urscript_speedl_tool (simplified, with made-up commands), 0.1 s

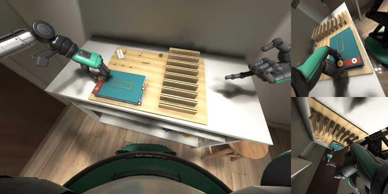R 314 209 263, -90 -27 34, -31 95 -6, 56, tips 17 21 106, 26 143 97, 6 40 64, -10 38 59, -21 38 54. L -215 379 320, -1 100 -1, -100 -1 -3, 28, tips 14 -26 124, 23 -67 125, 6 -70 125, -10 -43 56, -22 -42 51. Base. Head 1 52. Camera 447, 0 87 50, 100 0 0

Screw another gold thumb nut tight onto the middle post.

right: speedl(in_tool([0.000, 0.000, 0.000, 0.00, 0.00, 0.00]), a=5)
right: rq_move(108)
right: set_thumb([0.000, 0.000, 0.000])
right: set_index([0.000, 0.000, 0.000])
right: set_middle([0.000, 0.000, 0.000])
right: set_ring([0.000, 0.000, 0.000])
right: set_little([0.000, 0.000, 0.000])
left: speedl(in_tool([0.000, 0.000, 0.000, 0.04, -0.01, -1.76]), a=5)
left: rq_move(180)
left: set_thumb([0.000, 0.000, 0.000])
left: set_index([0.000, 0.000, 0.000])
left: set_middle([0.000, 0.000, 0.000])
left: set_ring([0.000, 0.012, 0.017])
left: set_little([0.005, 0.011, 0.016])
set_base([0.000, 0.000, 0.00])
set_head([0.00, 0.00])
